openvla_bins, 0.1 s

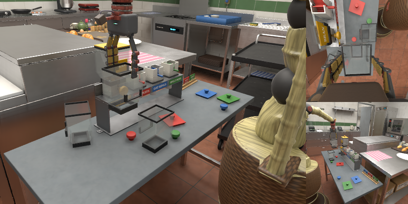R -100 -107 794, -3 90 43, 76 30 -58, 90. Base. Camera 566, 3 -90 -43

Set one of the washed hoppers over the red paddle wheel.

140 118 138 128 128 128 166 128 128 128
